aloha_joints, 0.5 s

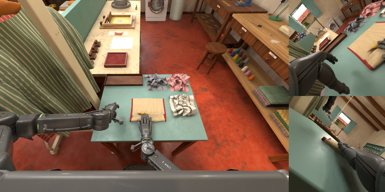R joints -10 5 -47 84 -73 -42 89, 388 8 773, 45 6 -89, 89 0 45, 24, tips 46 87 63, 22 119 82, 4 129 86, -14 122 82, -33 103 71. L joints 54 53 -99 122 4 -67 94, 428 168 893, 9 0 -100, -100 0 -9, 75, tips 13 5 105, 20 -83 105, 6 -83 105, -8 -34 56, -18 -32 50. Torso joints 840. Base. Head 0 54. Camera 125 1 1500, 58 0 -81, 0 -100 0
[0.935, 0.928, -1.733, 2.121, 0.072, -1.177, 1.638, 0.93, 0.013, 0.005, 0.105, 0.020, -0.083, 0.105, 0.006, -0.083, 0.105, -0.008, -0.034, 0.056, -0.018, -0.032, 0.050, -0.166, 0.093, -0.812, 1.472, -1.266, -0.741, 1.561, 0.30, 0.046, 0.087, 0.063, 0.022, 0.119, 0.082, 0.004, 0.129, 0.086, -0.014, 0.122, 0.082, -0.033, 0.103, 0.071, 0.840, 0.000, 0.000, 0.000, 0.000, 0.950]

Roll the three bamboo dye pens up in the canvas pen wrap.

[0.935, 0.928, -1.733, 2.121, 0.072, -1.177, 1.638, 0.93, 0.013, 0.004, 0.105, 0.020, -0.083, 0.105, 0.006, -0.084, 0.105, -0.008, -0.034, 0.056, -0.018, -0.033, 0.050, -0.163, 0.092, -0.812, 1.461, -1.272, -0.739, 1.573, 0.32, 0.046, 0.087, 0.063, 0.022, 0.121, 0.081, 0.004, 0.128, 0.086, -0.015, 0.121, 0.083, -0.033, 0.103, 0.071, 0.840, 0.000, 0.000, 0.000, 0.002, 0.950]
